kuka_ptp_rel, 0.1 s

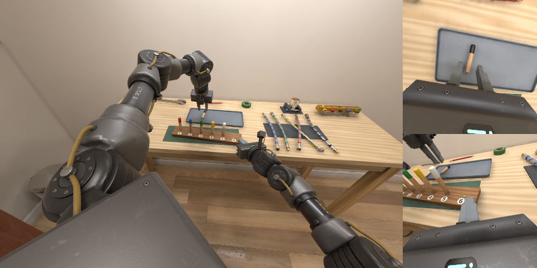R joints 60 -21 -80 49 -10 -14 -122, 592 354 33, 45 83 -33, 88 -47 0, 0. L joints 106 53 -122 54 -66 7 -48, 611 651 67, 24 19 -95, 62 -78 0, 31. Torso joints 649. Camera 103 64 534, 49 58 -65, 76 -64 0

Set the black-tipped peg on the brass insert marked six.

L: PTP_REL {A1 -1.09, A2 -1.96, A3 -1.16, A4 -4.66, A5 -0.37, A6 3.56, A7 -2.07}
